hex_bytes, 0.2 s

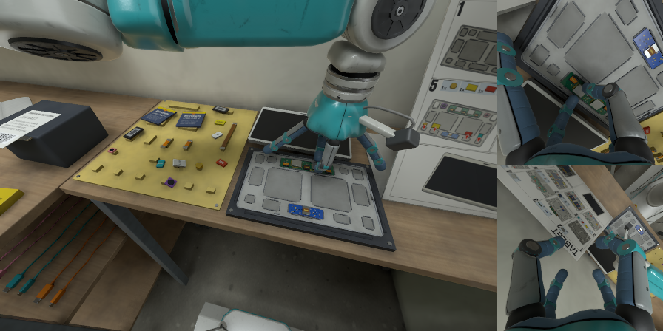R 259 -124 234, 27 96 4, -94 26 23, 60, tips 0 -37 123, 36 0 123, 0 36 123, -36 0 123. L 126 235 239, 1 100 0, -23 0 -97, 13, tips 0 13 123, 96 0 108, 0 -13 123, -94 0 110. Base. Head 13 46. Camera 258, 0 72 70, 100 0 0

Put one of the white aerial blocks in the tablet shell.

80080080080080080086C8008008008008008008008008008008008007BC7EB75A7FB800900E5C800800800800800800800800800800800800800800800800800
